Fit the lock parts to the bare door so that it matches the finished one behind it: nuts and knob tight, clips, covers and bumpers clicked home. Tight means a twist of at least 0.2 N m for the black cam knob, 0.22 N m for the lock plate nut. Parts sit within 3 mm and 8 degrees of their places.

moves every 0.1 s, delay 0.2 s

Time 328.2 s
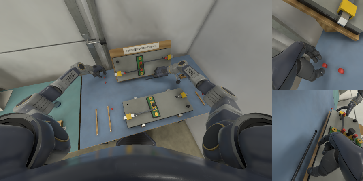C560 R547659384486581557403500476049t515503625i515591625m506544574r490540566l479539560e593591294 L426656382505600507449508414024t515473625i524434625m506434625r490460566l479461560e394589283 E500560

R499505499
R499503502
R499502506
R498503505
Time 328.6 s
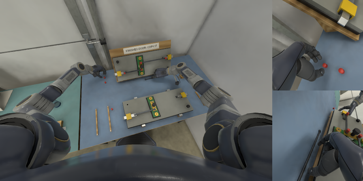C560 R547662385486581557403500476049t515503625i515591625m506544574r490540566l479539560e591592295 L426656382505600507449508414024t515473625i524434625m506434625r490460566l479461560e394589283 E500560

R499504502
R500503498
R501501496
R502499494
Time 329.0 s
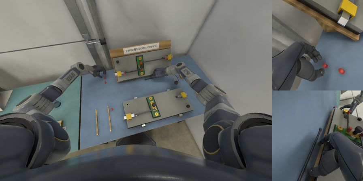C560 R546664387486581557403500476049t515503625i515591625m506544574r490540566l479539560e588593296 L426656382505600507449508414024t515473625i524434625m506434625r490460566l479461560e394589283 E500560

R502499492
R502499490e509499494
R503499488
R504499488
